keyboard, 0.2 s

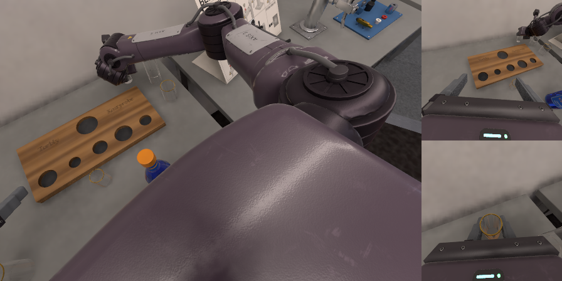R -338 558 579, -26 64 72, 94 0 34, 37. L -434 393 59, -18 61 77, 97 0 23, 110. Base. Head -50 64. Camera 611, 0 90 44, 100 0 0

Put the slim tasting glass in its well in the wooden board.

R> x4
